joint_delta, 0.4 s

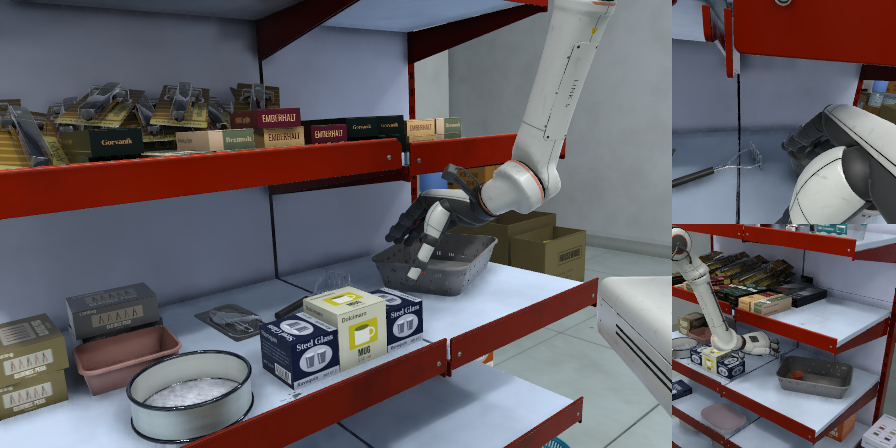R joints -35 31 128 -1 -49 55, 529 435 130, 9 60 -79, 92 24 30, 131, tips 22 -11 176, 29 138 180, 6 145 178, -18 145 173, -39 139 150. Torso joints 504. Camera -472 402 390, 97 16 -19, 15 -99 -5

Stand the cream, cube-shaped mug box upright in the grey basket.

R438442543425575493501t500500500i500505499m500500500r500500500l499505497
